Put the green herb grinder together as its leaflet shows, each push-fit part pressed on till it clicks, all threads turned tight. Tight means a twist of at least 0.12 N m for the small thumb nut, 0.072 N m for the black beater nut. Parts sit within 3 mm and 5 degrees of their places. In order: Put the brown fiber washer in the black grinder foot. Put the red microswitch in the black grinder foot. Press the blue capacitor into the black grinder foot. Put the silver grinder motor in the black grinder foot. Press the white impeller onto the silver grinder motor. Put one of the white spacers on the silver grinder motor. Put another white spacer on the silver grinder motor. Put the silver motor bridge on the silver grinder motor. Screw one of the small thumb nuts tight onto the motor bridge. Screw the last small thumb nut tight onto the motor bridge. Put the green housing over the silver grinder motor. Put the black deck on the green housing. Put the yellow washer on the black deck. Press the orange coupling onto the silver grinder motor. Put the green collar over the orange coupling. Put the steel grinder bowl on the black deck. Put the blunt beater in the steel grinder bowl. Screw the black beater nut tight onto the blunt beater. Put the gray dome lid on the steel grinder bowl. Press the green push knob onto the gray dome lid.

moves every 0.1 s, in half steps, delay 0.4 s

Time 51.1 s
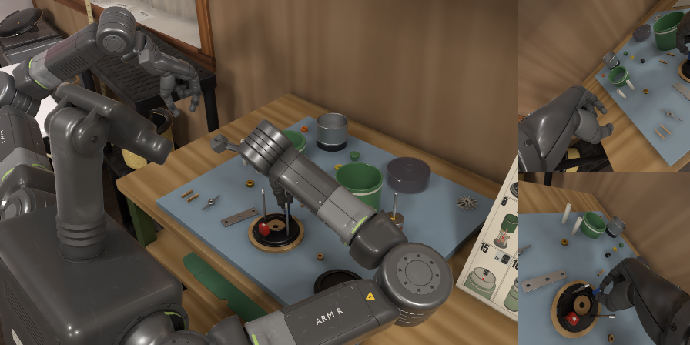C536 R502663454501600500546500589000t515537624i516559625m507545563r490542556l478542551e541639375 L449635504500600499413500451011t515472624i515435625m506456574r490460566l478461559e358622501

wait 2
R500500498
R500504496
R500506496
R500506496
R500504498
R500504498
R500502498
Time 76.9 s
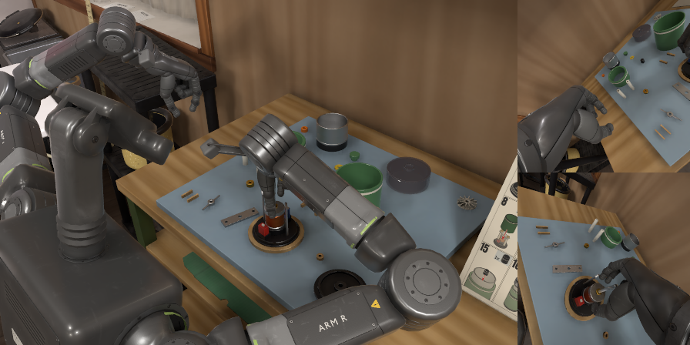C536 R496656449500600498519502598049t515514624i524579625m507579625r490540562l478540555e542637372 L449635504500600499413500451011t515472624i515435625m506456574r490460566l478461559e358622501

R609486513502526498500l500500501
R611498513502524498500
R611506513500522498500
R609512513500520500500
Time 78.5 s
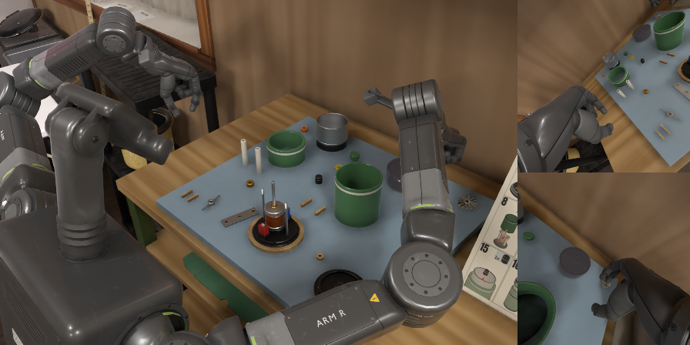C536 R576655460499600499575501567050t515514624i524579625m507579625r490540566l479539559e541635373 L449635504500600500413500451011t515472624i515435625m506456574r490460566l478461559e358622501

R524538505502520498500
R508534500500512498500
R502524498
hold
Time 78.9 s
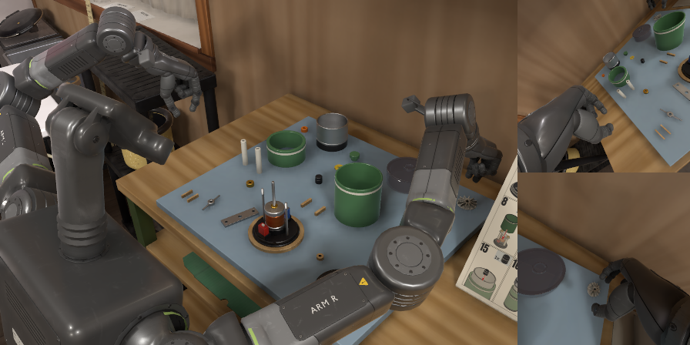C536 R592664463499600500584501554050t515514624i524579625m507579625r490540566l479539559e538636381 L449635504500600500413500451011t515472624i515435625m506456574r490460566l478461559e358622501

R498500498
hold
hold
hold
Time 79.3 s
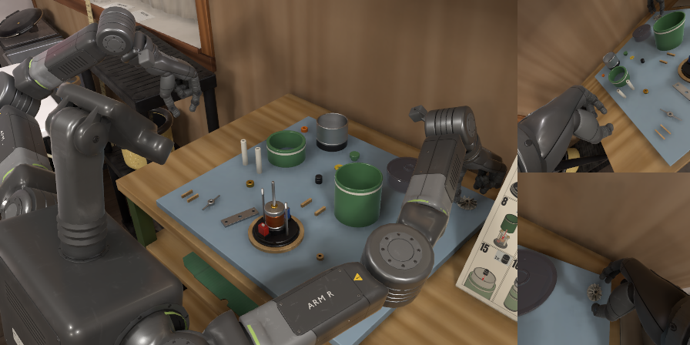C536 R595671464500600500589500545050t515514624i524579625m507579625r490540566l479539559e537638384 L449635504500600499413500451011t515472624i515435625m506456574r490460566l478461559e358622501

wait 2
R500500498
R502504500
R502508500
R500510500
R500510498
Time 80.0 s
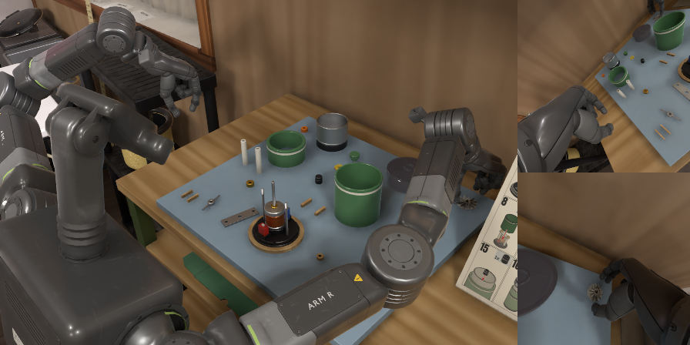C536 R595671464500600500589500545050t515514624i524579625m507579625r490540566l479539559e537638384 L449635504500600499413500451011t515472624i515435625m506456574r490460566l478461559e358622501

R500508496
R500508496
R498506496
R498504498
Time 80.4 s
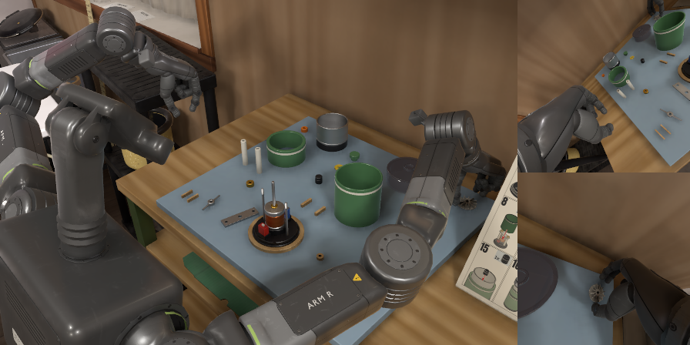C536 R596673464500600500589500545050t515514624i524579625m507579625r490540566l479539559e537639384 L449635504500600499413500451011t515472624i515435625m506456574r490460566l478461559e358622501

R500502496
R500504498
R498504496
R498502496
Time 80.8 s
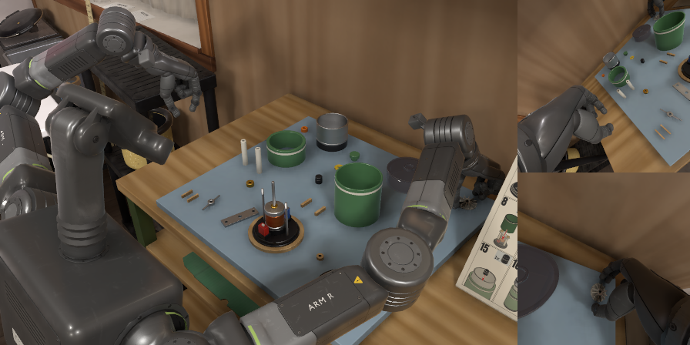C536 R596675464500600500589500545050t515514624i524579625m507579625r490540566l479539559e537640384 L449635504500600499413500451011t515472624i515435625m506456574r490460566l478461559e358622501

R498504496
hold
R500498498
hold
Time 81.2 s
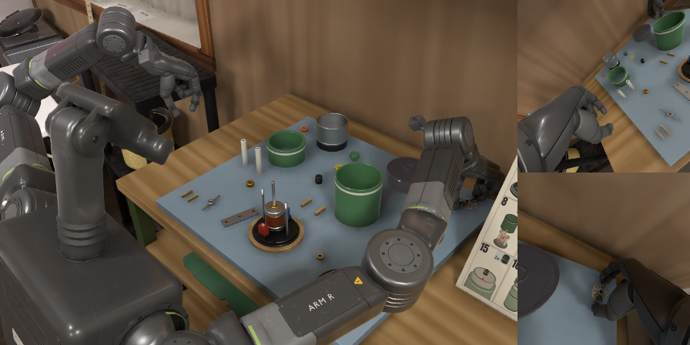C536 R596676464500600500589500545050t515514624i524579625m507579625r490540566l479539559e537641384 L449635504500600499413500451011t515472624i515435625m506456574r490460566l478461559e358622501

Ri499500500m499500500
hold
hold
Rm500501500
Rt500503500i500498500m501498500
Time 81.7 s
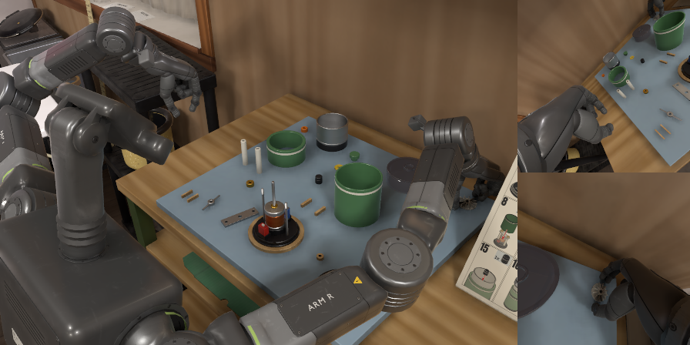C536 R596676464500600500589500545050t515514624i524579625m507579625r490540566l479539559e537641384 L449635504500600499413500451011t515472624i515435625m506456574r490460566l478461559e358622501

Rt500505500i500495500m501496500
Rm500495500
Rt500505500i500495500m500495500
Rt500504500i500495500m500496500
Rt500504500i500495500m500496500
Rt500505500i500495500m500496500
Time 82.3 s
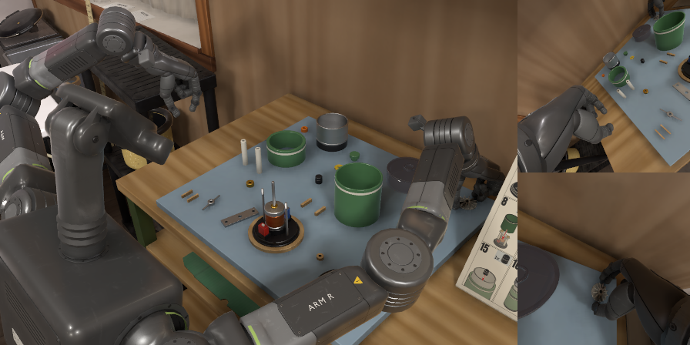C536 R596676464500600500589500545044t515517624i523576625m507576625r490540566l479539559e537641384 L449635504500600499413500451011t515472624i515435625m506456574r490460566l478461559e358622501

Rt500505500i500495500m500496500
Rt500502500i500495500m500495500
Rt500504499i500499500m500499500
Rt501510498i500498499m500497499r500500498l500501499
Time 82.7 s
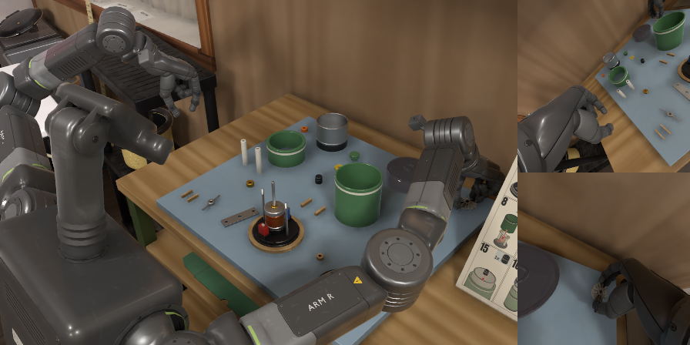C536 R596676464500600500589500545036t515519625i523570625m506571625r490540566l479539559e537641384 L449635504500600499413500451011t515472624i515435625m506456574r490460566l478461559e358622501

Rt501516497i500496499m500495498r500500497l501500497
Rt501510498i500497499m500496498l501501497
Rt500510498i499495499m500494498r500500497
Rr500500497l501501498
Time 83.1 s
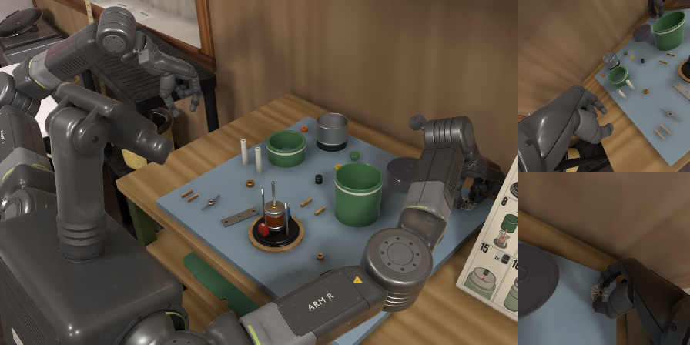C536 R596676464500600500589500545032t515521625i523567626m506569625r490540566l479539559e537641384 L449635504500600499413500451011t515472624i515435625m506456574r490460566l478461559e358622501

Rl500500498
Rr500500497l500500498
hold
R498496496r500501497l500501498
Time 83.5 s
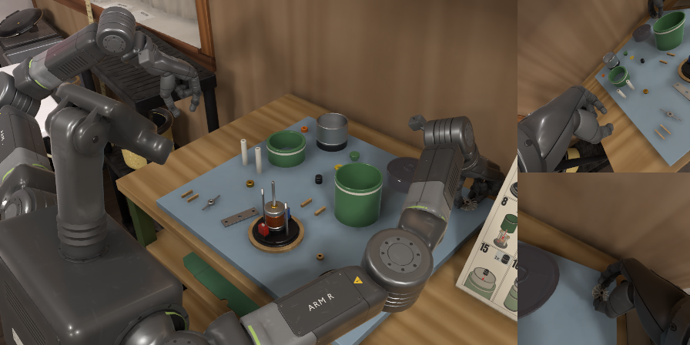C536 R596676464500600500589500545029t515523624i523567625m507568625r490540562l479540556e537641384 L449635504500600499413500451011t515472624i515435625m506456574r490460566l478461559e358622501

R498492496
R500486496
R500482496t501510498m499495499r500501499l500501498
R498478498
R494474498500498500500
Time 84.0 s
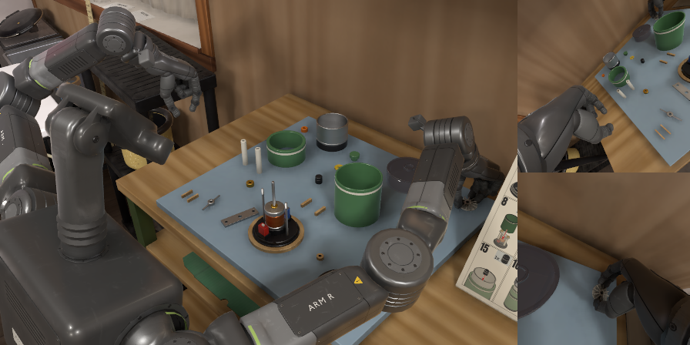C536 R596675464500600500589500545029t515523624i523567625m507568625r490541558l478541552e537641384 L449635504500600499413500451011t515472624i515435625m506456574r490460566l478461559e358622501

R480462495500494500500r500501499
R458446490500492500500
R435434485502492500500
R415432484502492500500
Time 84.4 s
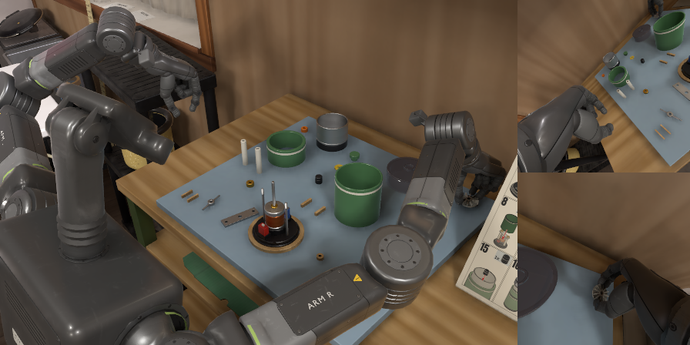C536 R596672464500600500589500545029t515523624i523567625m506568625r490542557l478542551e536638384 L449635504500600499413500451011t515472624i515435625m506456574r490460566l478461559e358622501

R401440483500492502500t500511498m500495498r499501500
R397446483500492502500t501513498i500494499m500494498
R395452483500492502500t501514497i500493498
R393454481500494502500m500493498
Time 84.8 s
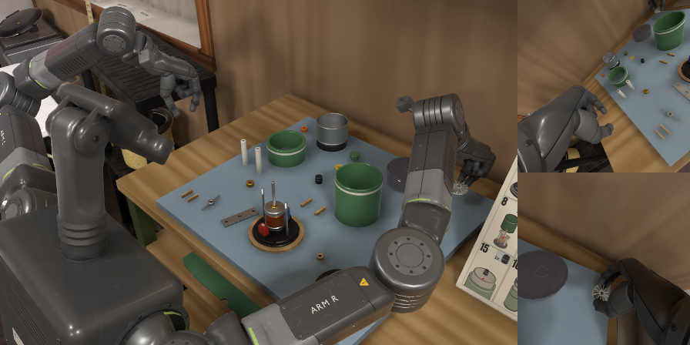C536 R584660462501600501586499550029t515523624i523567625m506568625r490542556l478542551e540635376 L449635504500600499413500451011t515472624i515435625m506456574r490460566l478461559e358622501

R391458481498494502500t501515497i499492498m500492498
R391460481498494500500
R387462482500494500500t500507498i499496499m500496499
R389466483500494502500t499493503i501504502m500502502r501497510l501497509
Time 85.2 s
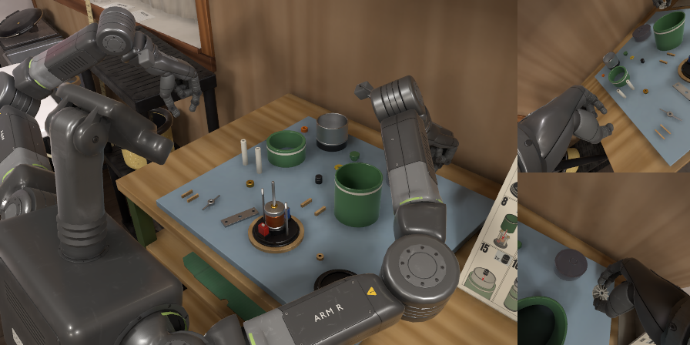C536 R565651460500600501584499554028t515524624i524566625m506568625r489543556l478542551e541632372 L449635504500600499413500451011t515472624i515435625m506456574r490460566l478461559e358622501

R407474485500494502500t499495503i501501502m500499502
R448484489t499497503
R486494495t500504500i500496500m500496500
Rt500506500i500495500m500496500
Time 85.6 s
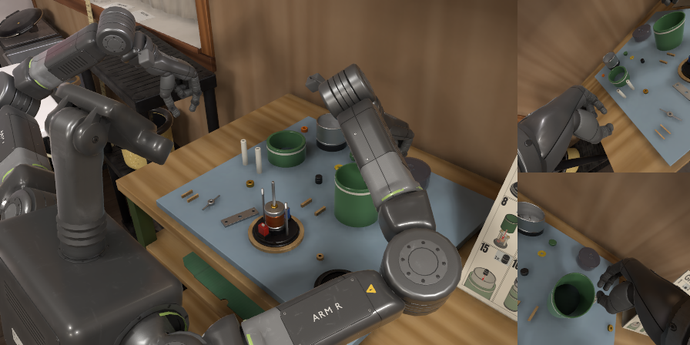C536 R543644456501600501582499557005t516539621i523558623m506559623r490543557l478541551e541627370 L449635504500600499413500451011t515472624i515435625m506456574r490460566l478461559e358622501

R500498496500500500500t500506500i500495500m500496500
Ri500495500m500496500
Rt500501500i500498500m500501500
R512506497500492500500t500491500i500508500m500508500
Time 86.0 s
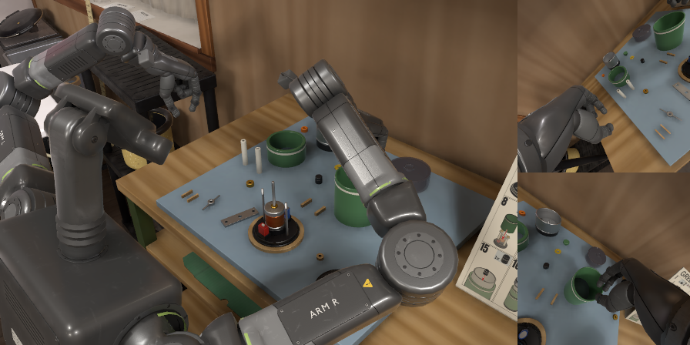C536 R534641455500600501581499559005t515537624i524557625m506557625r490540566l479539559e540625371 L449635504500600499413500451011t515472624i515435625m506456574r490460566l478461559e358622501

R530516493500480500500t500486500i500515500m500514500
R547520490500470500500t500482500i500518500m500517500
R555516489500464500500t500482500i500518500m500517500
R557516491500462500500
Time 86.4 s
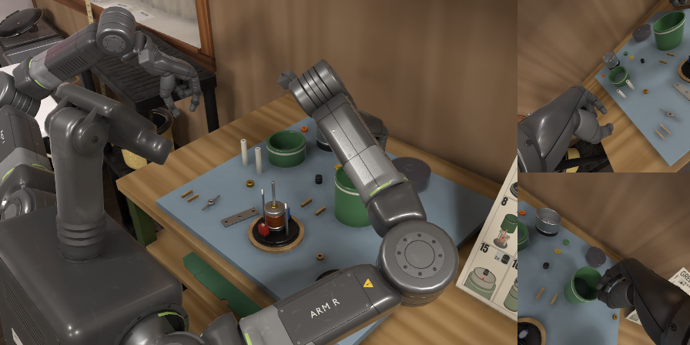C536 R535641455501600501580499561003t515538625i524555625m506557625r490540566l479539559e540625371 L449635504500600499413500451011t515472624i515435625m506456574r490460566l478461559e358622501

R557516491502462500500
R551526490500464500500
R545538490500464500500
R534556494500464500500
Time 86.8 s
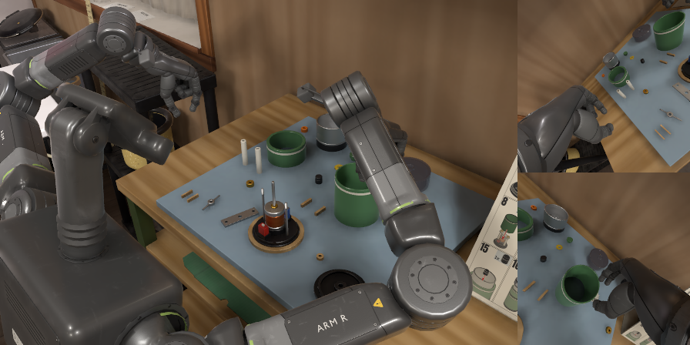C536 R545645453501600500563500577046t515517625i524577625m506578625r490540566l479539559e543631363 L449635504500600500413500451011t515472624i515435625m506456574r490460566l478461559e358622501

R522572495500466500500
R510578496500474500500
R504574496
R500556496
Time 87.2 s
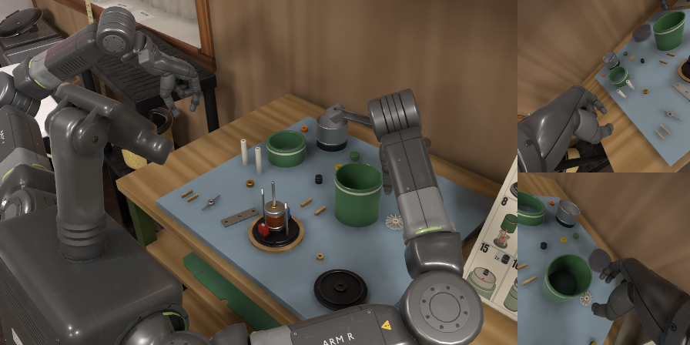C536 R553652452500600500544500590049t515515625i524579625m506579625r490540566l479539559e545635359 L449635504500600499413500451011t515472624i515435625m506456574r490460566l478461559e358622501

R498540496
R500520498
hold
hold
